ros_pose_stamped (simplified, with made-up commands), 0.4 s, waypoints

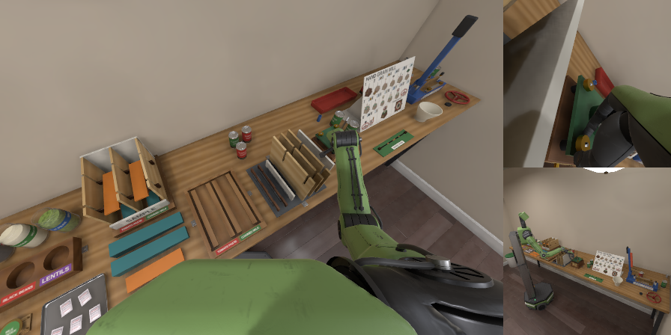R 610 -389 129, 6 -51 -86, 99 12 0, 12, tips 15 27 125, 15 65 126, 6 43 74, -10 40 66. Base. Head 0 58. Camera 119 0 736, 53 0 -85, 0 -100 0
pose: {position: {x: 0.6096, y: -0.3893, z: 0.1288}, orientation: {x: 0.640, y: 0.720, z: -0.178, w: 0.199}}
gripper: {position: 0.0117}
thumb: {thumb_x: 0.0148, thumb_y: 0.0274, thumb_z: 0.1249}
index: {index_x: 0.0152, index_y: 0.0646, index_z: 0.1258}
middle: {middle_x: 0.0064, middle_y: 0.0435, middle_z: 0.0743}
ring: {ring_x: -0.0099, ring_y: 0.0401, ring_z: 0.0662}
base: {forward: 0.0000, left: 0.0000, turn_left: 0.000}
head: {pan: 0.000, tilt: 1.011}

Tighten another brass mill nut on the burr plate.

pose: {position: {x: 0.6099, y: -0.3893, z: 0.1289}, orientation: {x: 0.640, y: 0.720, z: -0.178, w: 0.200}}
gripper: {position: 0.0000}
thumb: {thumb_x: 0.0176, thumb_y: 0.0550, thumb_z: 0.1155}
index: {index_x: 0.0201, index_y: 0.0379, index_z: 0.1162}
middle: {middle_x: 0.0064, middle_y: 0.0435, middle_z: 0.0713}
ring: {ring_x: -0.0099, ring_y: 0.0401, ring_z: 0.0632}
